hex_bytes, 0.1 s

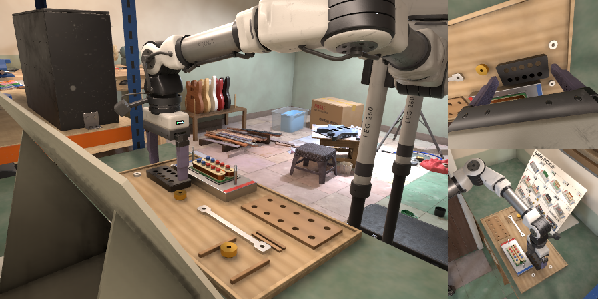R -119 270 682, 0 100 0, -63 0 77, 110. Camera 316, 0 32 95, 100 -1 0

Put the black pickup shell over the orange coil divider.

808808837800800800000
